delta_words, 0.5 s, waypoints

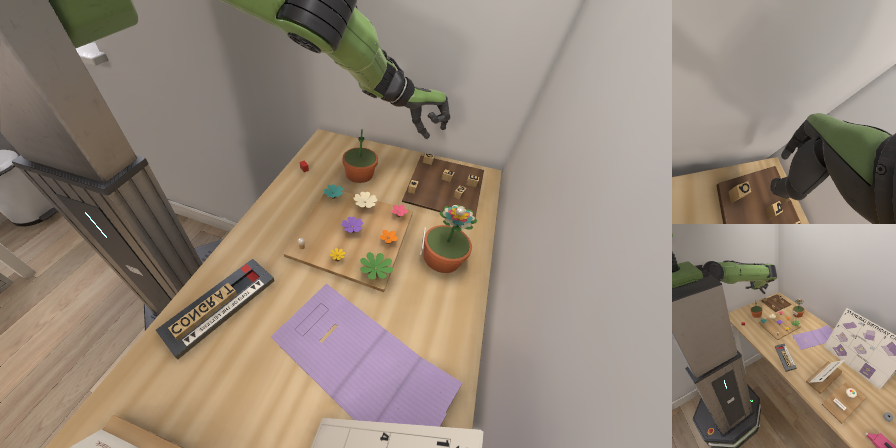R 256 448 743, 39 91 -12, 88 -34 32, 19, tips 14 23 124, 15 71 125, 7 44 74, -10 40 66. Base. Camera 565, 0 74 67, 100 1 0

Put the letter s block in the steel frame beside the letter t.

R right 61 down 1 near 112 tipnear 13 ccw 24 tipleft 13 close 1t500500500i500500500m499499500r500500500 B500500500
